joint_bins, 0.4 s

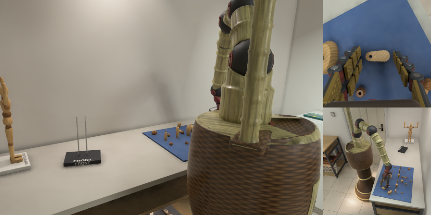R joints 62 40 43 69 -42 32 117, 234 -599 863, -29 -21 -93, -61 79 1, 59. Torso joints 380. Base. Camera -144 776 1341, 52 -82 -24, -84 -54 3

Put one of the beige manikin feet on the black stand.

127 130 130 126 124 128 133 37 128 128 128 128
